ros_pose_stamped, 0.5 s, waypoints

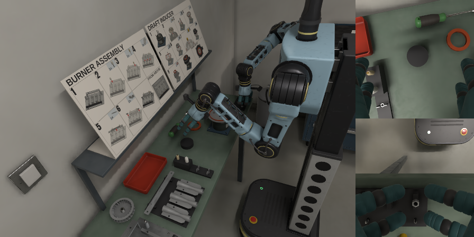R 295 -220 35, -8 0 -100, 1 100 0, 19, tips 19 -18 109, 19 18 109, -19 18 109, -19 -18 109. L 447 185 185, 48 -12 -87, -25 -97 0, 112, tips 19 66 131, 19 -66 131, -19 -66 131, -19 66 132. Base. Camera 49 920 876, 42 -66 -62, -89 -44 -13
right_pose: {position: {x: 0.2954, y: -0.2200, z: 0.0350}, orientation: {x: -0.003, y: -0.999, z: 0.001, w: 0.038}}
right_gripper: {position: 0.0193}
right_thumb: {thumb_x: 0.0186, thumb_y: -0.0177, thumb_z: 0.1090}
right_index: {index_x: 0.0186, index_y: 0.0178, index_z: 0.1092}
right_middle: {middle_x: -0.0186, middle_y: 0.0180, middle_z: 0.1089}
right_ring: {ring_x: -0.0186, ring_y: -0.0183, ring_z: 0.1087}
left_pose: {position: {x: 0.4472, y: 0.1849, z: 0.1850}, orientation: {x: 0.959, y: -0.120, z: 0.256, w: 0.032}}
left_gripper: {position: 0.1117}
left_thumb: {thumb_x: 0.0185, thumb_y: 0.0664, thumb_z: 0.1314}
left_index: {index_x: 0.0186, index_y: -0.0660, index_z: 0.1312}
left_middle: {middle_x: -0.0186, middle_y: -0.0658, middle_z: 0.1311}
left_ring: {ring_x: -0.0186, ring_y: 0.0659, ring_z: 0.1315}
base: {forward: 0.0000, left: 0.0000, turn_left: 0.000}

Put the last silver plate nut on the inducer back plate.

right_pose: {position: {x: 0.2948, y: -0.2188, z: 0.0096}, orientation: {x: -0.003, y: -0.999, z: 0.002, w: 0.038}}
right_gripper: {position: 0.0192}
right_thumb: {thumb_x: 0.0186, thumb_y: -0.0178, thumb_z: 0.1090}
right_index: {index_x: 0.0186, index_y: 0.0176, index_z: 0.1091}
right_middle: {middle_x: -0.0186, middle_y: 0.0176, middle_z: 0.1087}
right_ring: {ring_x: -0.0186, ring_y: -0.0183, ring_z: 0.1086}
left_pose: {position: {x: 0.4471, y: 0.1850, z: 0.1849}, orientation: {x: 0.959, y: -0.120, z: 0.256, w: 0.032}}
left_thumb: {thumb_x: 0.0185, thumb_y: 0.0660, thumb_z: 0.1312}
left_index: {index_x: 0.0186, index_y: -0.0664, index_z: 0.1310}
left_middle: {middle_x: -0.0186, middle_y: -0.0658, middle_z: 0.1312}
left_ring: {ring_x: -0.0186, ring_y: 0.0656, ring_z: 0.1314}
